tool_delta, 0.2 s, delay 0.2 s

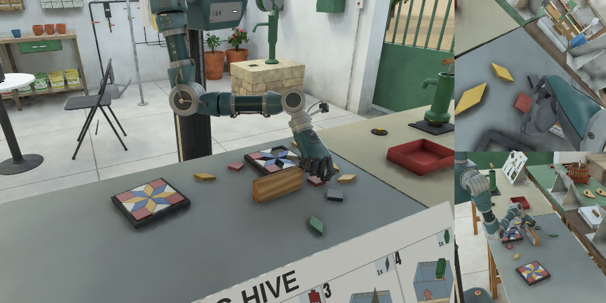R 238 491 807, -3 100 0, 46 1 -89, 31, tips 16 15 108, 16 79 108, 6 43 74, -9 40 66, -21 39 60. Base. Camera 1312, -1 45 89, 100 3 0

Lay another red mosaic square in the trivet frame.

R501499505t500500500i500500500m500500500l500500500 B500500500
